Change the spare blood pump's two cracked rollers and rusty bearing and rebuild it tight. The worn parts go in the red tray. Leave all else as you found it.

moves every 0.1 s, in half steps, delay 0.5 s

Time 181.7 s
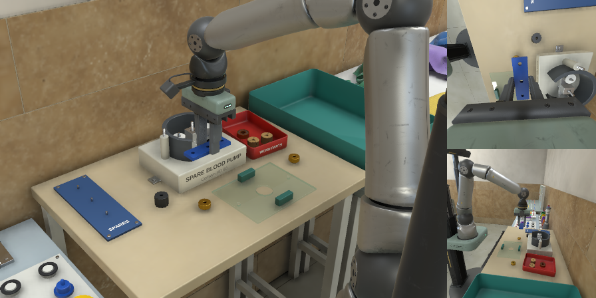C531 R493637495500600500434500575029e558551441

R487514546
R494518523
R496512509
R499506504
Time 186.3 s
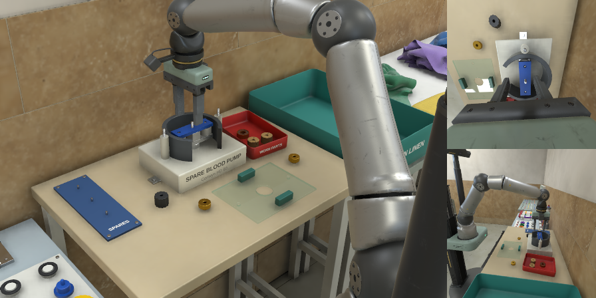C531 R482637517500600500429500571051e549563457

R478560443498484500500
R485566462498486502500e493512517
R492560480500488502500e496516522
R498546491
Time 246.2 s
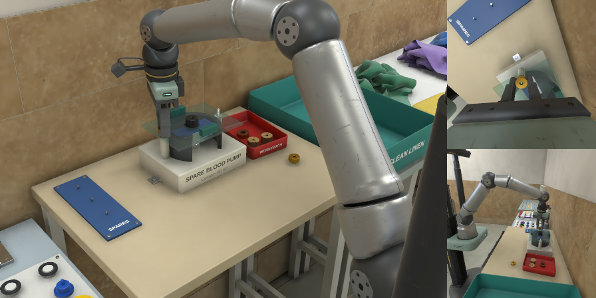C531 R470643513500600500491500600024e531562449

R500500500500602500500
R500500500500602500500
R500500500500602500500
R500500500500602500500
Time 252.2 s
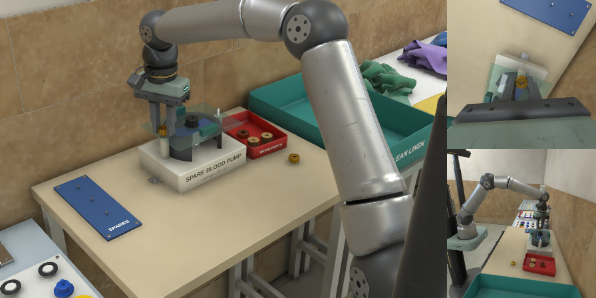C531 R470643513500600500417500556024e536564454

R500502500500600500500
R500502500500600500500
R500502500500600500500
R500502500500600500500
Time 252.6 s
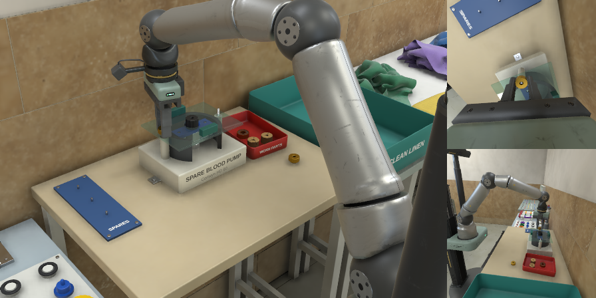C531 R470643513500600500479500598024e532563450

R500502500500600500500
R500502500500600500500
R500502500500600500500
R500502500500598500500
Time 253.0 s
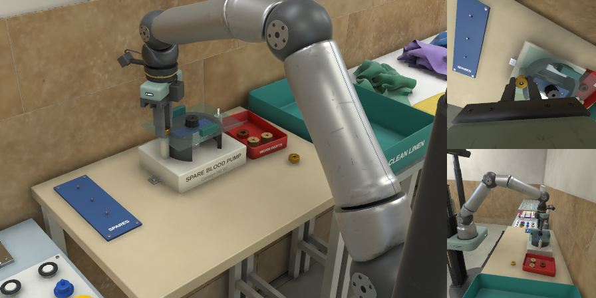C531 R470643513500600500544500590024e529562448

R500502500500600500500
R500502500500600500500
R500502500500600500500
R500502500500600500500e489502492
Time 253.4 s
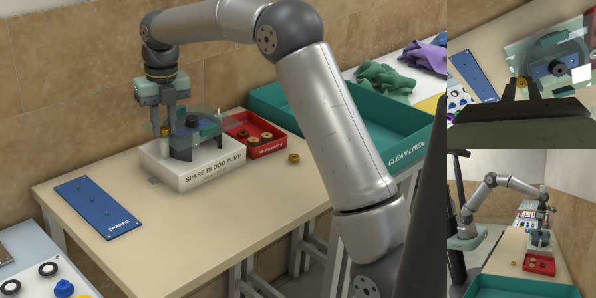C531 R470643513500600500597500524024e525562444

R500502500500600500500
R500502500500598500500
R500502500500598500500
R500502500500592500500
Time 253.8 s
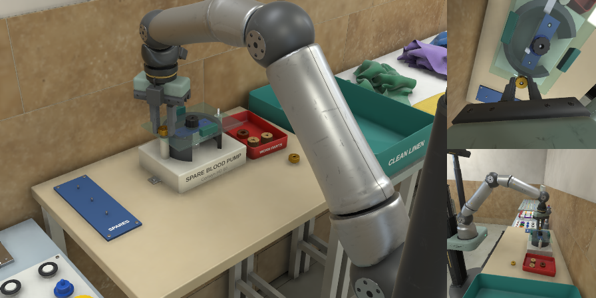C531 R470643513500600500591500459024e522562442

R500502500500584500500
R500502500500572500500
R500502500500562500500
R500502500500550500500
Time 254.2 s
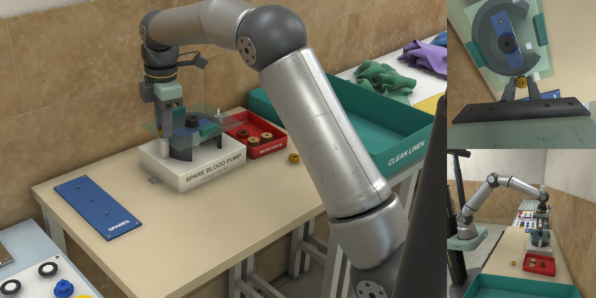C531 R470643513500600500529500404024e518563439

R500502500500538500500
R500502500500522500500
hold
hold
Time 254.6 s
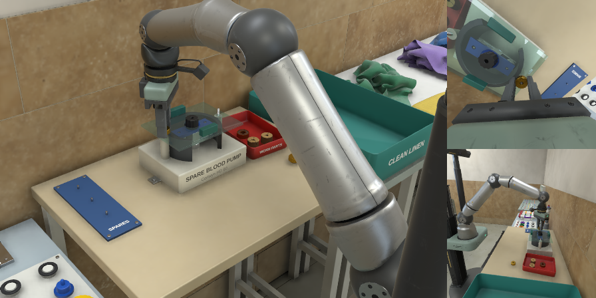C531 R470643513500600500474500403024e515563437

R500502500500504500510
hold
hold
R500498500500502500500
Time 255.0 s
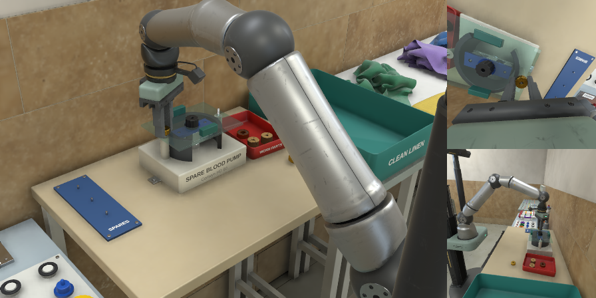C531 R470643513500600500459500409024e514564436

R500496500
R500480500
R504462501500498500500
R514460503500488500500
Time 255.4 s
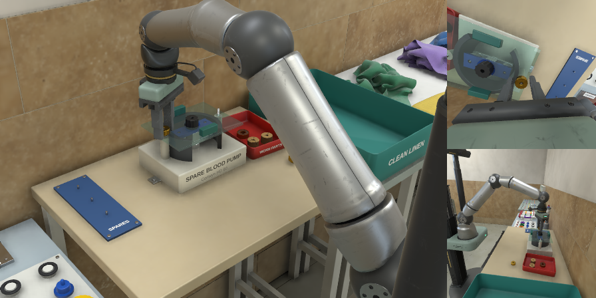C531 R470643513500600500458500409034e514564436

R529470508500474500514
R553482512498456500500
R573488514500438500500
R586494518500426500500
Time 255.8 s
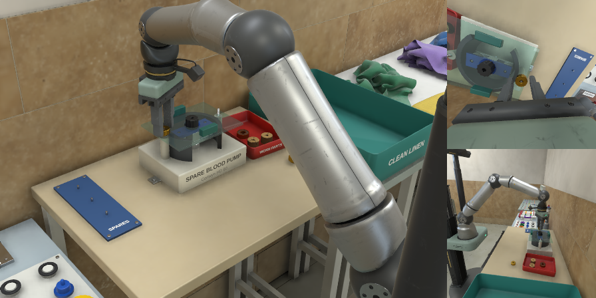C531 R471639513500600500458500409034e515563436

R594496520500420500500
R598498523500418500500
R598498519500418500500
R598500521500418500500
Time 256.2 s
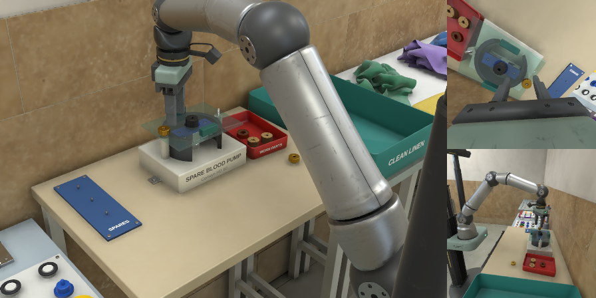C531 R481634515500600500489500401048e522559436

R598502521500418500500
R598508521498418500500
R594514520500418500500
R594524520500416500500
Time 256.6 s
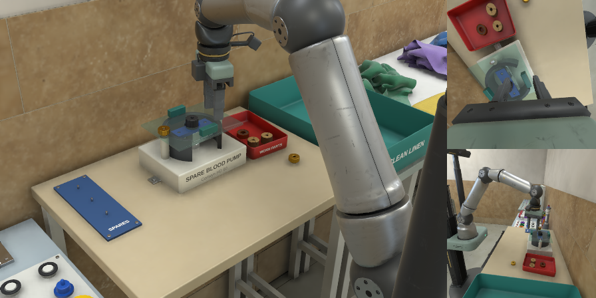C531 R500633519500600500542500409048e531555437

R590534519500418498500
R578552517500418498500
R564564514500420500500
R545568509500432500500
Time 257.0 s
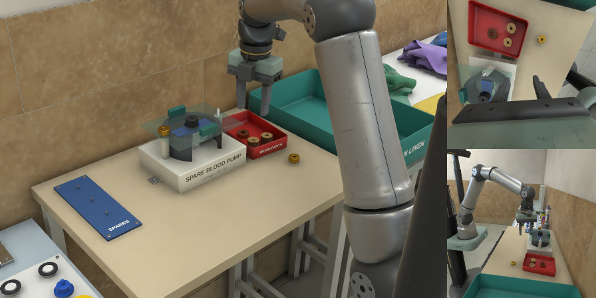C531 R522635524500600500587500451048e541552439

R526564505500446500500
R512548502500468500500
R506532501
R500516500
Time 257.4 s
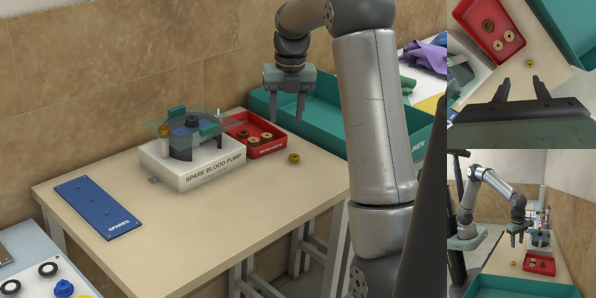C531 R542646528500600500598500520048e551554444

R500506500
hold
R500500500
hold
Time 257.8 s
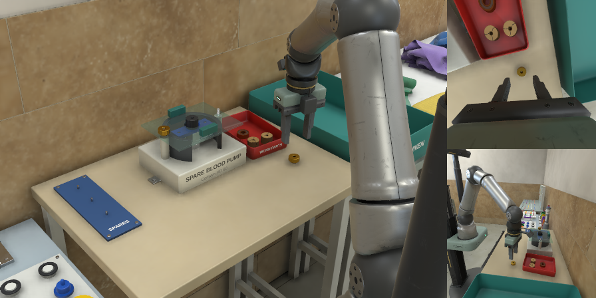C531 R546657529500600500590500544048e553556449

hold
R500514500500500500494
R500532502
R500542500
R500544500
R500538500
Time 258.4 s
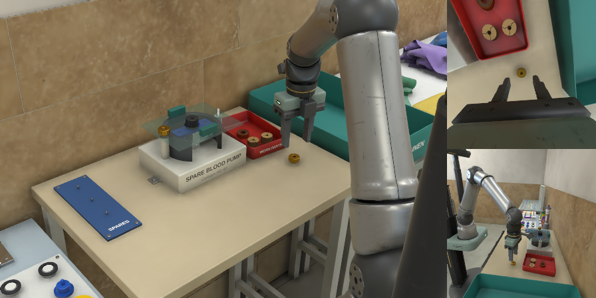C531 R546658529500600500590500544048e553557449

R500528500
R500514500
R500506500
hold
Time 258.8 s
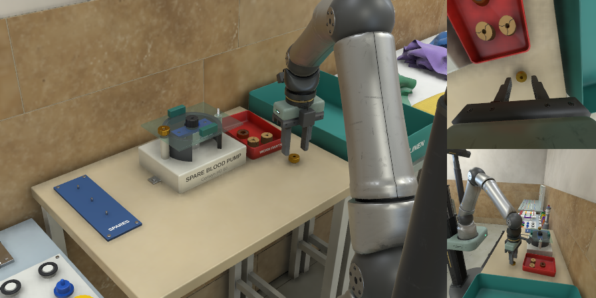C531 R546666529500600500590500544042e553559453

hold
R500500500500500500460
R500500500500500500460
R500500500500500500469
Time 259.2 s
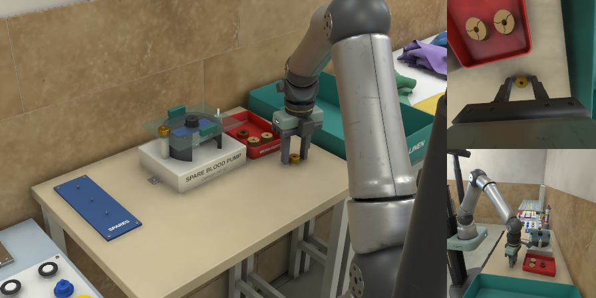C531 R546670529500600500590500544042e552561454

hold
hold
hold
R500482500
